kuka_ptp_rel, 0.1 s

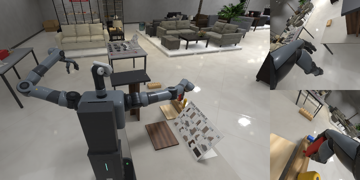R joints 35 86 -49 46 130 -48 -50, 512 -728 901, 5 -1 -100, 100 4 5, 35, tips 11 20 123, 26 69 125, 6 73 126, -14 63 121. L joints 94 110 -63 112 123 -75 -5, 492 338 1251, -1 0 -100, -82 57 1, 73, tips 17 -2 124, 28 -91 125, 6 -91 125, -17 -91 121. Torso joints 650. Base. Camera -686 -195 1799, 83 -2 -56, -4 -100 -1

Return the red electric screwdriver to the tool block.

R: PTP_REL {A1 0.80, A2 -0.38, A3 -1.07, A4 -0.69, A5 0.52, A6 -0.11, A7 -0.43}
R: GRIP(20.0)
L: PTP_REL {A1 -0.04, A2 0.01, A3 -0.04, A4 -0.05, A5 0.02, A6 0.04, A7 -0.09}
L: GRIP(72.0)
